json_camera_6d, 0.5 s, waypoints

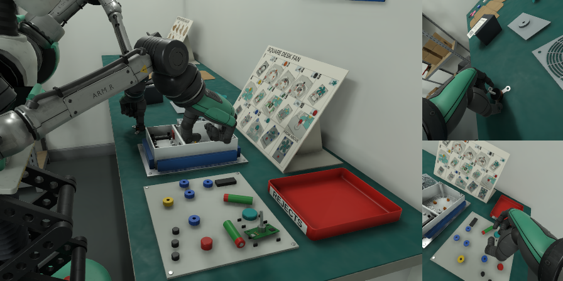R -10 2 640, -15 75 64, 91 -15 38, 11, tips 17 29 106, 18 65 107, 7 43 74, -10 40 66, -22 39 60. L -242 -57 1113, -1 91 42, 35 40 -85, 30, tips 15 -16 125, 15 -77 126, 6 -43 74, -10 -40 67, -21 -39 59. Base. Camera 433, 2 -91 -42
{"right": {"position": [-0.010, 0.002, 0.640], "rotation": [-0.383, -0.641, 0.665, 0.912, -0.147, 0.383], "gripper": 0.011, "thumb": [0.017, 0.029, 0.106], "index": [0.018, 0.065, 0.107], "middle": [0.007, 0.043, 0.074], "ring": [-0.010, 0.040, 0.066], "little": [-0.022, 0.039, 0.060]}, "left": {"position": [-0.242, -0.057, 1.113], "rotation": [0.936, -0.139, 0.324, 0.352, 0.397, -0.848], "gripper": 0.030, "thumb": [0.015, -0.016, 0.125], "index": [0.015, -0.077, 0.126], "middle": [0.006, -0.043, 0.074], "ring": [-0.010, -0.040, 0.067], "little": [-0.021, -0.039, 0.059]}, "base": [0.000, 0.000, 0.000]}

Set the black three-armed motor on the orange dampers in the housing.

{"right": {"position": [-0.011, 0.001, 0.640], "rotation": [-0.383, -0.641, 0.665, 0.912, -0.148, 0.383], "gripper": 0.010, "thumb": [0.017, 0.028, 0.106], "index": [0.018, 0.064, 0.107], "middle": [0.007, 0.043, 0.074], "ring": [-0.010, 0.040, 0.066], "little": [-0.022, 0.039, 0.059]}, "left": {"position": [-0.243, -0.051, 1.116], "rotation": [0.936, -0.138, 0.324, 0.353, 0.398, -0.847], "gripper": 0.028, "thumb": [0.015, -0.018, 0.125], "index": [0.015, -0.075, 0.126], "middle": [0.006, -0.043, 0.075], "ring": [-0.010, -0.041, 0.066], "little": [-0.021, -0.039, 0.059]}, "base": [0.000, 0.000, 0.000]}
